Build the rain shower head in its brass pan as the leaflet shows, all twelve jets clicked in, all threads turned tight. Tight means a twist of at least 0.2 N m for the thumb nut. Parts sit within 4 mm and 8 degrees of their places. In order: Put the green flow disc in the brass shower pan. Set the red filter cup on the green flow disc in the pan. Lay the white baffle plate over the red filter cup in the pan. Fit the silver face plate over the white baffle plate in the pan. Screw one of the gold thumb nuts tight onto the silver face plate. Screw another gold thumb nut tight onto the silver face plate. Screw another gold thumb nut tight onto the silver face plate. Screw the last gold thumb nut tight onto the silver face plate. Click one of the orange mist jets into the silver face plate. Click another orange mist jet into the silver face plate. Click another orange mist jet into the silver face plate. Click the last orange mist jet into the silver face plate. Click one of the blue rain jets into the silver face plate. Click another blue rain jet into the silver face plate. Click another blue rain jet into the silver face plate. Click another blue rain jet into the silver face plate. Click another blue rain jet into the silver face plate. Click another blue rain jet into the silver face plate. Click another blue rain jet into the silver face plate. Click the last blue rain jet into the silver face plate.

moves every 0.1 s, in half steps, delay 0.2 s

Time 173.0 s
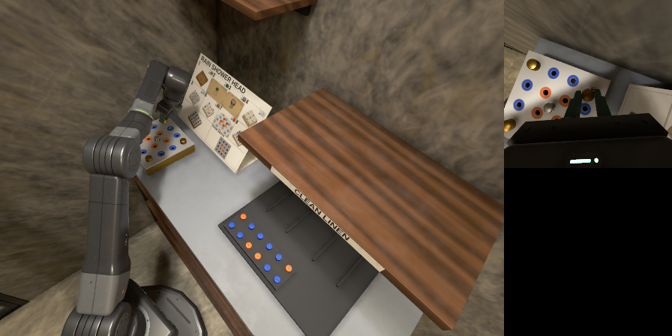C552 R426680446460591514538502593024e428621346

R501506498
hold
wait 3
R501498496
R502498494
hold
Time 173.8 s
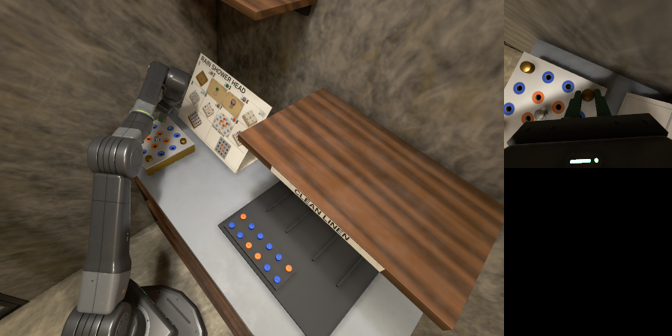C552 R423682450458590515533500594024e427625350

hold
hold
R500496500
R502496501
R502498501
R501500498
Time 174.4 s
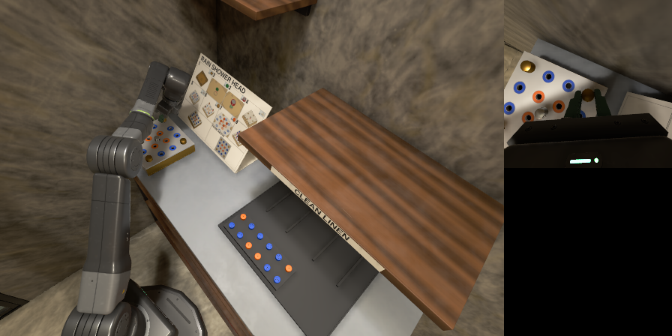C552 R424682449458590515533500594024e427625349

R500502497
R500506497
R500508497
R500508497
hold
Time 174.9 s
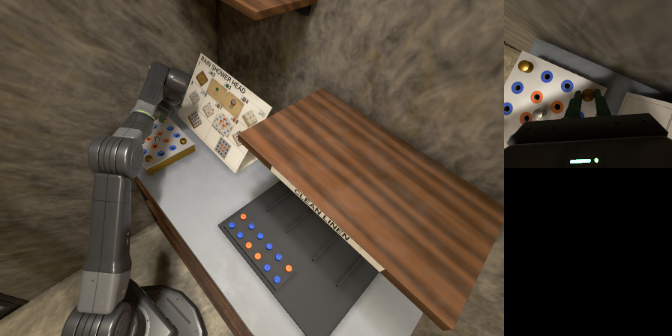C552 R424683450458590515533500594024e428625350

hold
R500500500500528500500
R500500500500556500500
R500500500501568498500
R500500500500568500500
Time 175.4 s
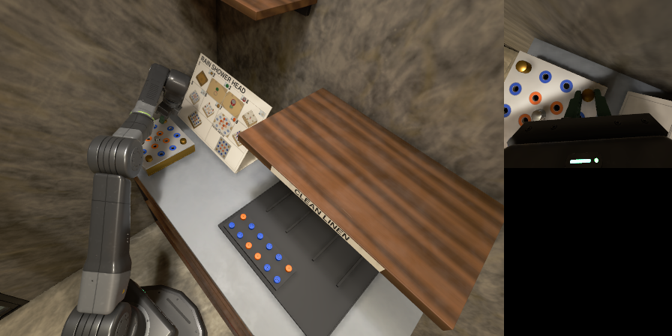C552 R424684450459590517540500592024e427623348

R500500500500566500500
R501500498500562500510
R501500498502538501503
R500500500502514501500
hold
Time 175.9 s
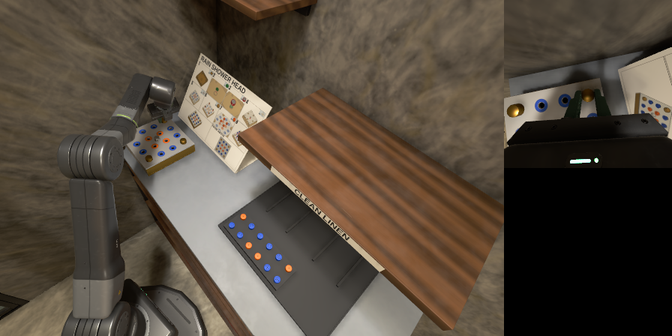C552 R424684450478590538585499552024e422612338

hold
hold
hold
R501496496
hold
hold
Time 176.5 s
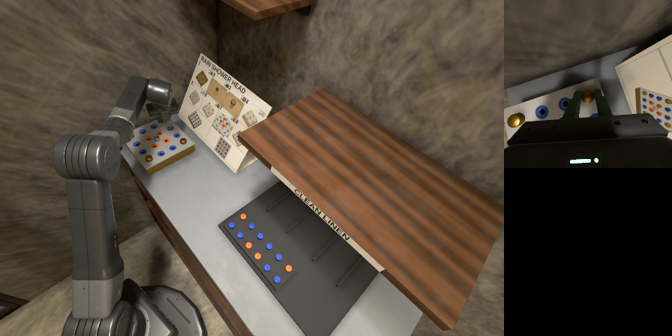C552 R424685450479589540588500547027e421611337

hold
R498496509
R496496517
R492496512
R493498496500500500500
R501498474
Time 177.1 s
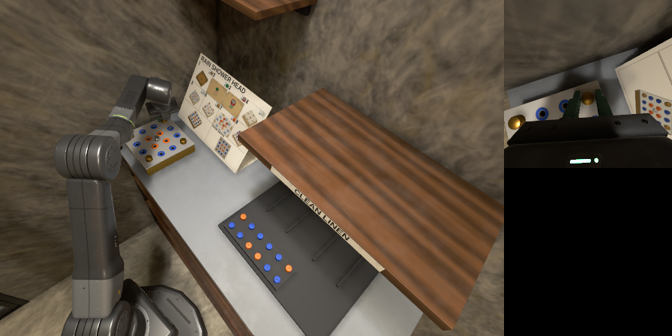C552 R423684452479589540588500547028e421613339

R514498462
R519496471
R514496493
R499500520
R487500534
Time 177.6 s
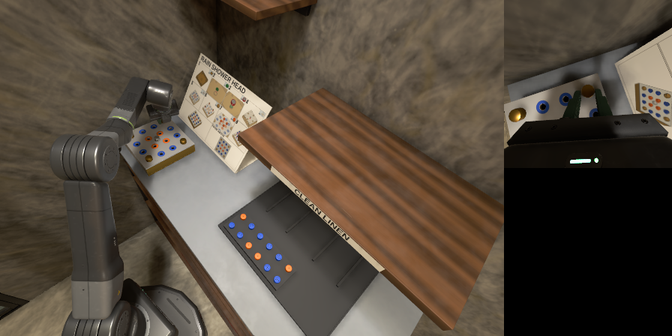C552 R425684448479589540588500547027e422609335

R483502523
R489500501
R501496477
R514496462
R517496470
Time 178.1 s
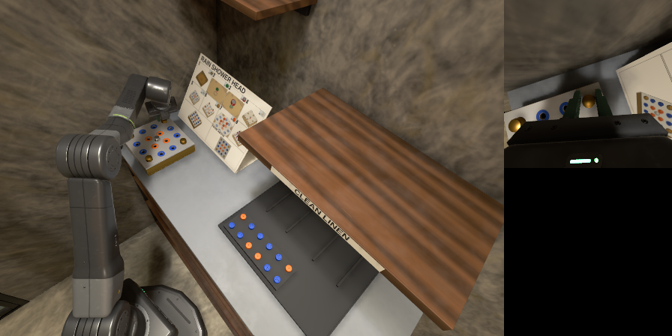C552 R423684452479590539588500547027e420613339

R514496493
R500498521
R487500534
R483502523
R489500501
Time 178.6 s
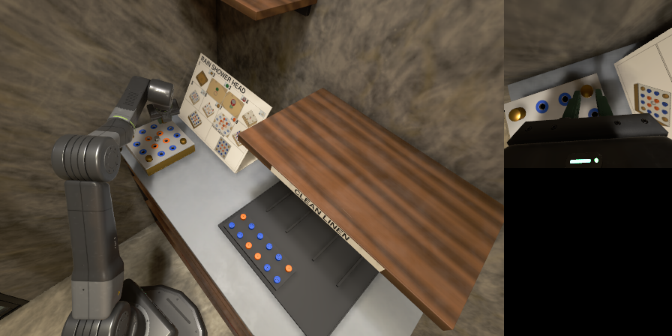C552 R425684449479590539588500547028e422611337

R501498477
R514496462
R517496470
R514496493
R500500521
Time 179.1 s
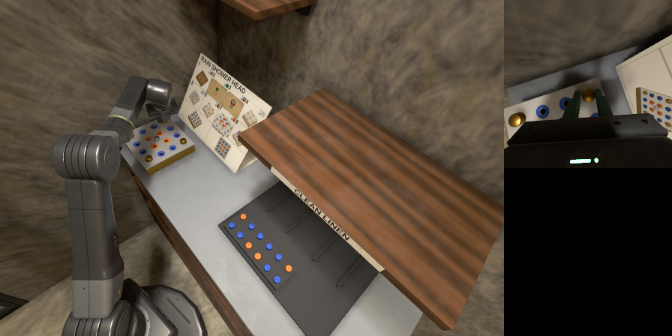C552 R424684449479589540588500547028e421610336

R487500534
R483502523
R489500501
R501496477
R514496462
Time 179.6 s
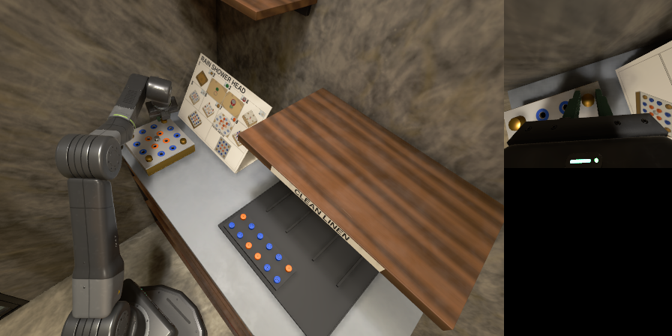C552 R423684452479590539588500547027e421613339

R517496470
R514496493
R500498521
R487500534
R483500523
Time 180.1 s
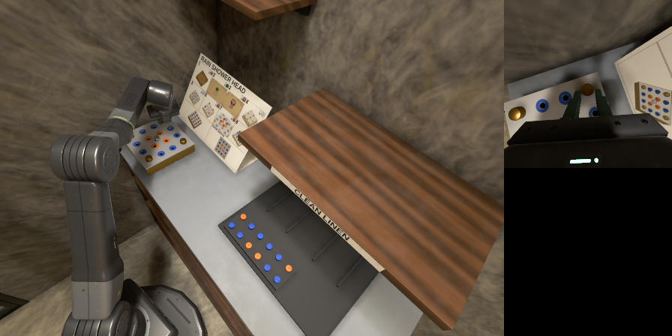C552 R426684448479589540588500547027e422610335

R489500501
R501496477
R514496462
R517496470
R514496493
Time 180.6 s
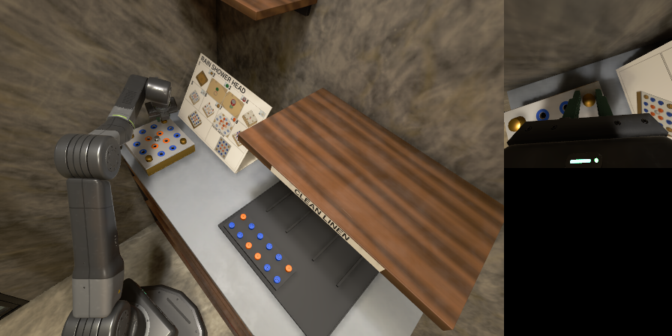C552 R423685452479590539588500547028e421612338

R500498521
R487500534
R483502523
R489500501
R501498477
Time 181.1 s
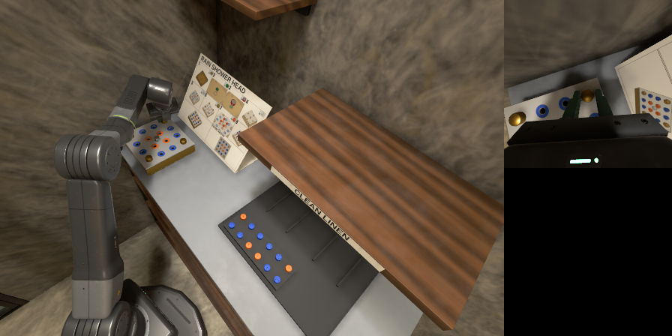C552 R424684451479590539588500547028e421612338

R514496462
R517496470
R514496493
R500500521
R487500534
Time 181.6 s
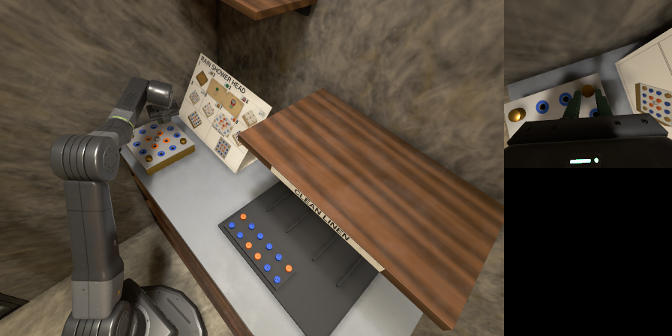C552 R425684448479589540588500547027e422609335

R483502523
R489500501
R501496477
R514496462
R517496470
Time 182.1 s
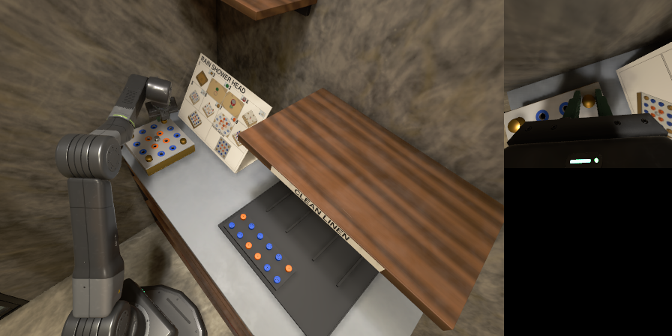C552 R423685452479590539588500547027e420613339

R514496493
R500498521
R487500534
R483500523
R489500501
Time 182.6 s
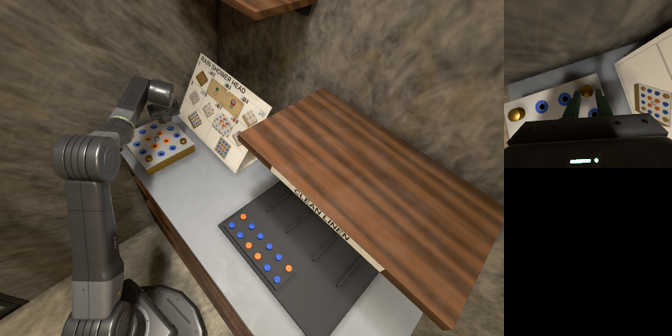C552 R425684449479590539588500547028e422611337

R501498477
R514496462
R517496470
R514496493
R500500521
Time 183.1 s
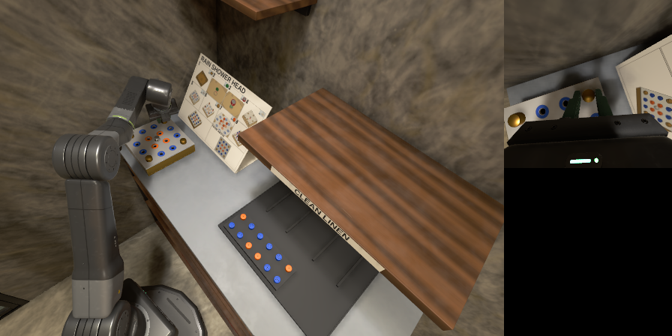C552 R424685449479590540588500547027e421610336

R487500534
R483502523
R487500502
R501498477
R514496462
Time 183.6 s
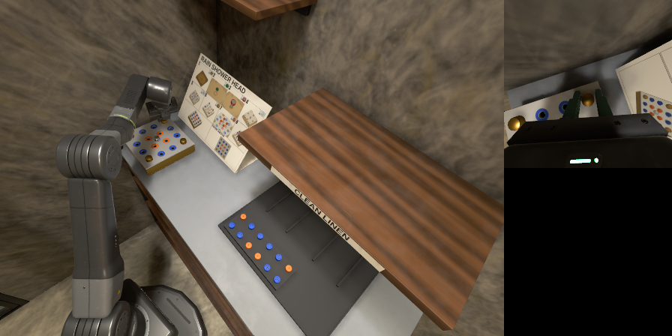C552 R423685452479590539588500547027e421613339

R517496470
R514496493
R502498520
R487500534
R482502527
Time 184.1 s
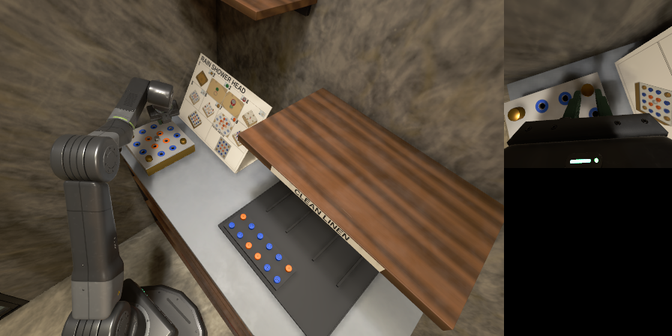C552 R426685448479589540588500547027e422610336

R484508510
R499500489
R511494481
R511494483
hold
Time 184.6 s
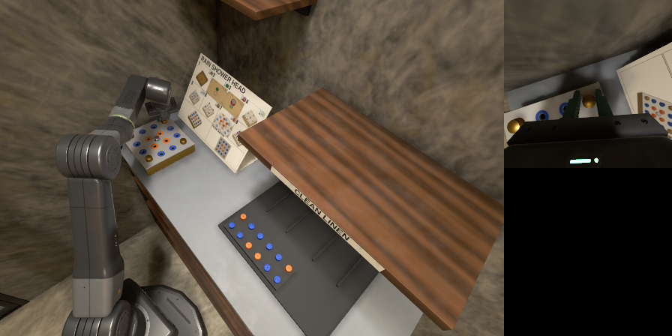C552 R423685452479590539588500547027e421613339

hold
hold
R500498497500460500504
R498498496500418500500
R500500497500400500500
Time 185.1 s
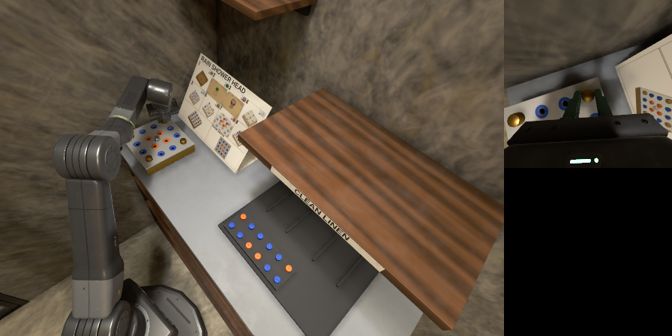C552 R424685450478590539587500550027e421611337

R498498496500404500472
R498498496500440500500
R500498497500478500500
hold
R501496498
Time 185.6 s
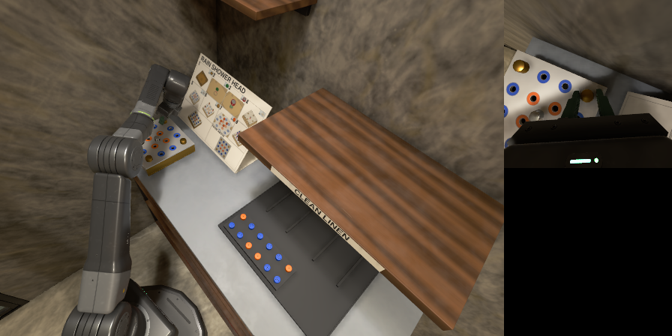C552 R424685450459590515533500594028e427625350

hold
R501496498502504501500
R501496498502530501500
R501496498500556500500
R501496498500570500500
R501496498500572500500
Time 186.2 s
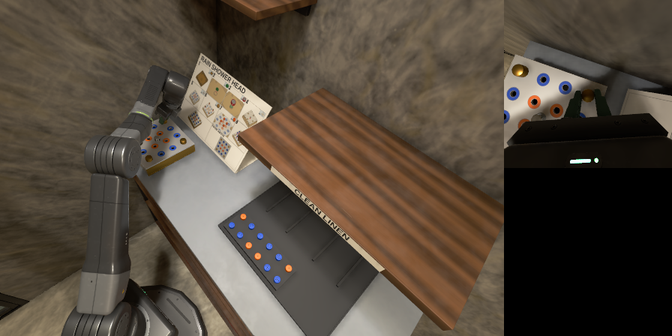C552 R424685450459590518540500591024e427623348

R501496498500572500500
R501496498500572500500
R503496497500572500500
R503496497502572501500
R503496497500572503500
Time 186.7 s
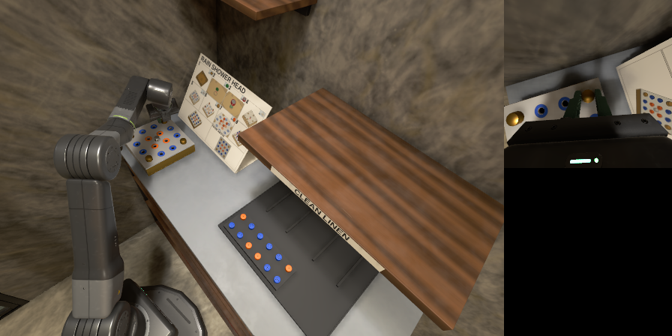C552 R424685450482590540590499543025e421612338

R503496497499572502500
R503496497500572500500
R503496497500572500500
R501496496502572501500
R501498496502568501510
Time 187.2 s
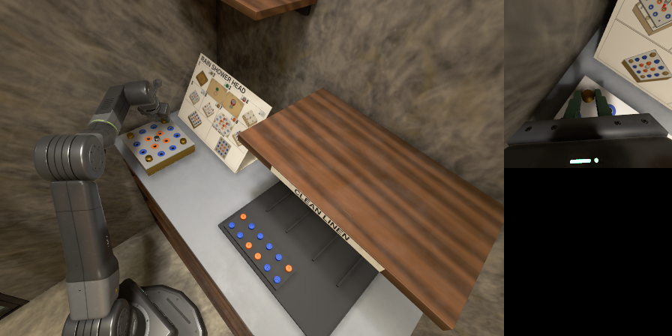C552 R425685450510589544598499479026e414610335

R501498496502542501508
R500498497499516502500
hold
hold
hold
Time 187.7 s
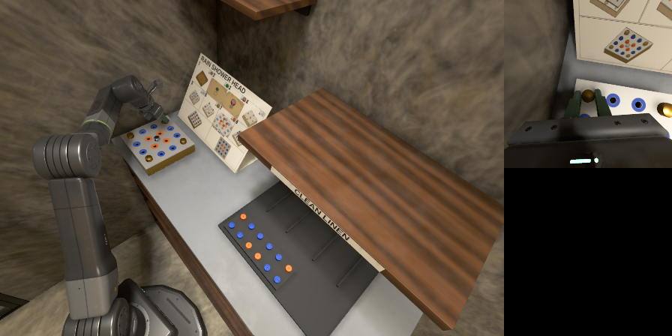C552 R425685450525590537583500444033e409613338

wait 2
R500480497
R505464491500500500497
R526466467499502502500
R551480436497504503500
R572490415496506505500
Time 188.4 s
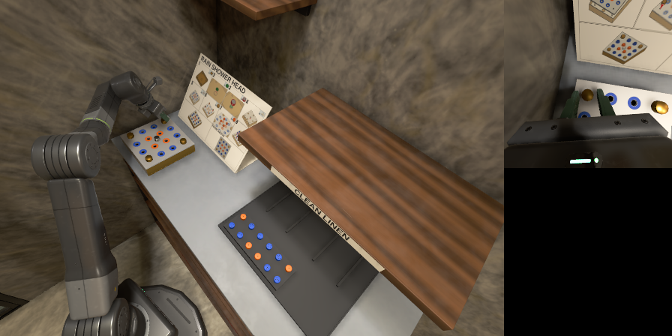C552 R426680449525590536583500444033e410612338

R579496404496508505500
R581500401496508505500
R583500400496506505500
R583498400493506505500
R580498400493508505500
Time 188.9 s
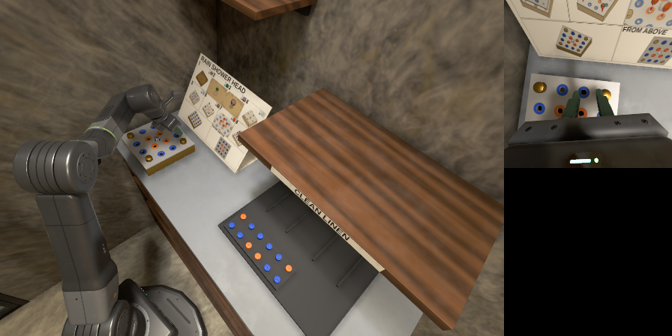C552 R445679426523592532579501439030e418599321

R581498401495508503500
R581498401495508503500
R583500400493508505500
R581500401493508505500
R581498401495506503500
